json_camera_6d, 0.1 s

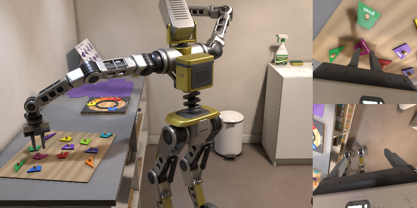R 141 -379 2264, 3 94 35, 83 -22 51, 110. L -538 197 1633, 3 93 36, 89 -19 42, 28. Base. Camera 794, -3 -94 -35
{"right": {"position": [0.141, -0.379, 2.264], "rotation": [-0.558, -0.275, 0.783, 0.830, -0.217, 0.514], "gripper": 0.110}, "left": {"position": [-0.538, 0.197, 1.633], "rotation": [-0.460, -0.305, 0.834, 0.887, -0.191, 0.420], "gripper": 0.028}, "base": [0.000, 0.000, 0.000]}

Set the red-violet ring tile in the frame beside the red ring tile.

{"right": {"position": [0.141, -0.379, 2.264], "rotation": [-0.558, -0.274, 0.783, 0.830, -0.217, 0.514], "gripper": 0.110}, "left": {"position": [-0.540, 0.206, 1.628], "rotation": [-0.452, -0.299, 0.840, 0.891, -0.186, 0.413], "gripper": 0.028}, "base": [0.000, 0.000, 0.000]}
